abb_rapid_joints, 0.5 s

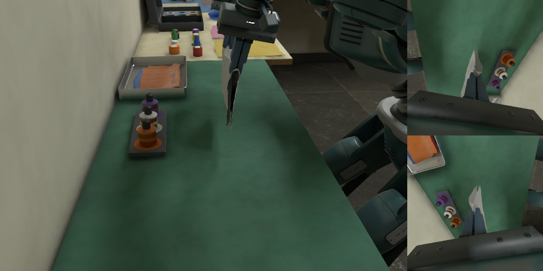R joints 89 38 -68 124 -89 97 -6, 378 -86 185, 20 17 -97, -98 -1 -20, 2. L joints 116 47 -97 125 -78 78 -12, 381 116 187, 20 -17 -96, 98 1 20, 2. Torso joints 268. Base. Camera 478 945 449, -3 -89 -45, -100 4 -1
T_ROB_R: MoveAbsJ [89.5,37.8,-68.0,123.7,-88.9,97.5,-6.2], vmax, fine, tool0;
T_ROB_R: g_MoveTo 1.8;
T_ROB_L: MoveAbsJ [116.2,46.5,-97.1,125.0,-77.7,77.5,-12.3], vmax, fine, tool0;
T_ROB_L: g_MoveTo 1.8;
Set_torso [268.4];
Set_base [0.0,0.0,0.0];

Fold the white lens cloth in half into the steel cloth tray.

T_ROB_R: g_MoveTo 0.0;
T_ROB_L: g_MoveTo 0.2;
Set_base [0.0,-84.5,0.0];
